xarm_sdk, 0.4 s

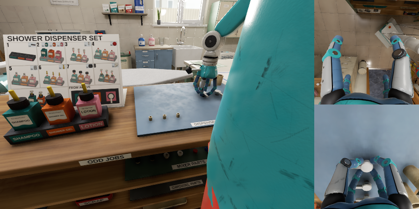R 220 -639 31, 0 0 -100, -4 -100 0, 27, tips 0 -19 124, 20 0 124, 0 21 123, -21 0 123. L 436 285 323, 0 0 -100, 0 -100 0, 126, tips 0 73 123, 73 0 123, 0 -73 123, -73 0 123. Base. Head -58 31. Camera 124 -76 280, 45 -73 -52, -85 -53 0
right.set_servo_cartesian([220.2, -639.1, 30.7, -179.8, 0.0, -2.6])
right.set_gripper_position(184)
right.move_thumb(0.0, -19.2, 124.0)
right.move_index(19.6, 0.0, 123.6)
right.move_middle(0.0, 21.4, 123.3)
right.move_ring(-21.4, 0.0, 123.4)
left.set_servo_cartesian([435.6, 285.3, 322.9, 180.0, 0.1, 0.0])
left.set_gripper_position(850)
left.move_thumb(0.0, 72.7, 123.1)
left.move_index(72.8, 0.0, 123.1)
left.move_middle(0.0, -72.8, 123.1)
left.move_ring(-72.8, 0.0, 123.1)
base.move(0.0, 0.0, 0.0)
head.move(-58.0, 31.0)

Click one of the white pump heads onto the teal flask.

right.set_servo_cartesian([220.8, -637.6, 36.4, -179.8, 0.0, -2.6])
right.set_gripper_position(65)
right.move_thumb(0.0, -6.7, 117.3)
right.move_index(2.5, 0.0, 114.5)
right.move_middle(0.0, 4.8, 115.4)
right.move_ring(-4.3, 0.0, 115.3)
left.set_servo_cartesian([435.6, 285.1, 323.0, 180.0, 0.1, 0.0])
base.move(0.0, -0.1, 0.0)
